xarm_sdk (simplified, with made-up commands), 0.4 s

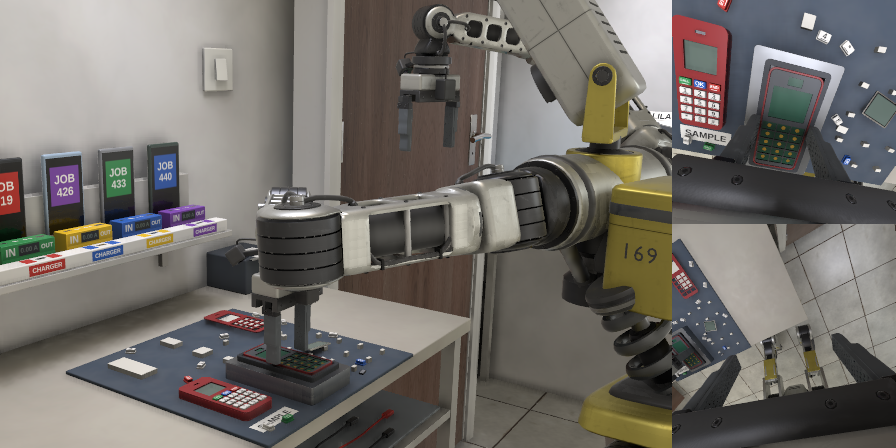R 401 -44 332, 0 0 -100, 0 -100 0, 110. L 328 341 57, 0 0 -100, 23 -97 0, 57. Base. Camera -486 1020 466, 71 -67 -20, -68 -73 2
right.set_servo_cartesian([401.3, -44.0, 332.1, 180.0, 0.0, 0.0])
right.set_gripper_position(850)
left.set_servo_cartesian([328.0, 340.8, 56.7, -179.9, 0.1, 13.3])
left.set_gripper_position(437)
base.move(0.0, 0.0, 0.0)

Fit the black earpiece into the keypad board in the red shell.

left.set_servo_cartesian([325.4, 335.9, 96.6, -179.9, 0.1, 13.8])
left.set_gripper_position(167)
